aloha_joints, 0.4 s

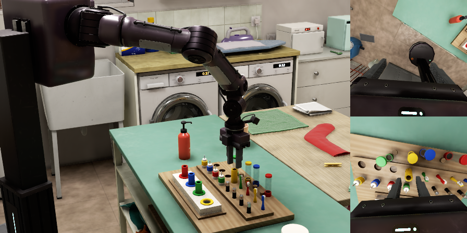R joints 77 54 -117 72 -52 3 122, 481 -408 109, 0 0 -100, -19 -98 0, 36. L joints -1 135 22 124 -73 46 141, 368 299 535, 0 0 -100, 0 -100 0, 110. Torso joints 920. Base. Camera -718 -1385 809, 65 69 -32, 72 -69 -3
[-0.018, 2.357, 0.378, 2.168, -1.281, 0.806, 2.458, 1.00, 1.344, 0.939, -2.043, 1.257, -0.902, 0.057, 2.132, 0.32, 0.920, 0.000, 0.000, 0.000]

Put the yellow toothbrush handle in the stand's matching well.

[-0.021, 2.358, 0.379, 2.166, -1.279, 0.806, 2.458, 1.00, 1.319, 0.922, -2.042, 1.228, -0.882, 0.061, 2.127, 0.32, 0.920, 0.000, 0.000, 0.000]
